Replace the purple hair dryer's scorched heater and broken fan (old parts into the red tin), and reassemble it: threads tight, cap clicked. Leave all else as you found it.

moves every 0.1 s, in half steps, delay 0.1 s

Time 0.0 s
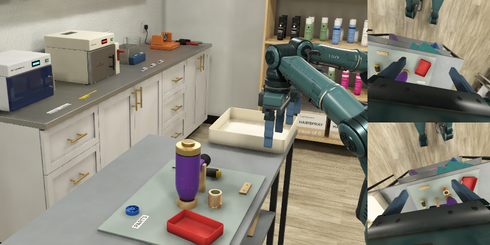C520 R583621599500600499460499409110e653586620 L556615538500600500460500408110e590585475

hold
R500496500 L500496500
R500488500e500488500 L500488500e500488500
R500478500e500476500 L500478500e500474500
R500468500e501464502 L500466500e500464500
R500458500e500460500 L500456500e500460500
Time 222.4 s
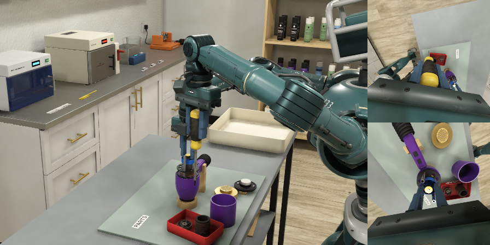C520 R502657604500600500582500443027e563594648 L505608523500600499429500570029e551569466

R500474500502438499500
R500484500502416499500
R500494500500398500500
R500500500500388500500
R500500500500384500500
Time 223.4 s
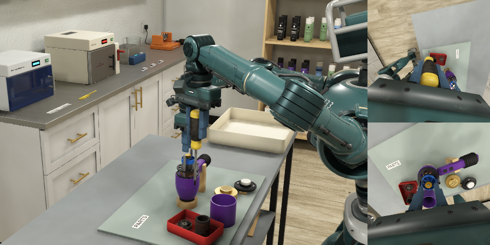C520 R502651604500600500542500591027e562595648 L505608523500600499429500570029e551569466

R500502500500386500500
R501500502500386500500
R500500500500384500500
R500500500500384500500
R500500500502384499500
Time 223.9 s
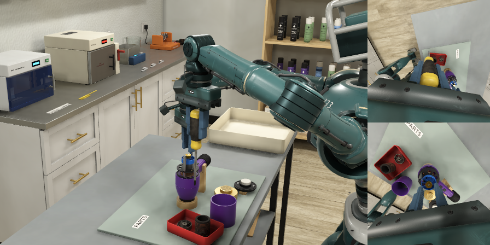C520 R502651604500600500439500579027e562597649 L505608523500600499429500570029e551569466

R500500500502384499500
R500500500499384498500
R500500500499386498500
R500500500500386500500
R500500500500384500500
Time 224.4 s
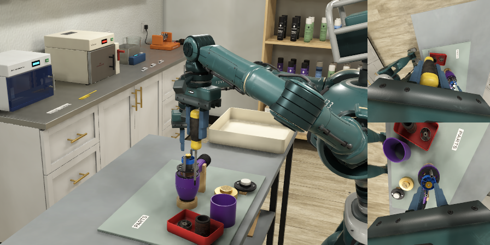C520 R502651604500600500402500482027e562599649 L505608523500600499429500570029e551569466

R500500500500384500500
R500500500500384500500
R500500500502384499500
R500500500502386499500
R500500500500386500500
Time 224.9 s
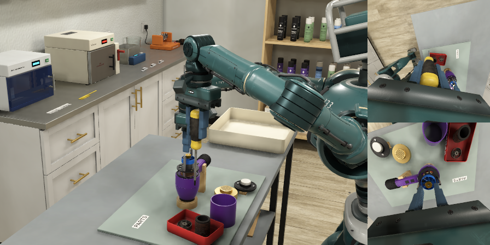C520 R502651604500600500471500404027e562600649 L505608523500600499429500570029e551569466

R500508500500404500500
R500520500500440500500
R500528500500468500500
R500526500500484500500
R500520500500492500500
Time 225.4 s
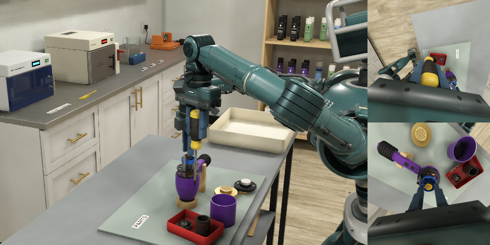C520 R502655604500600500542500409027e562602649 L505608523500600499429500570029e551569466

hold
hold
hold
R500500500500502500473
hold
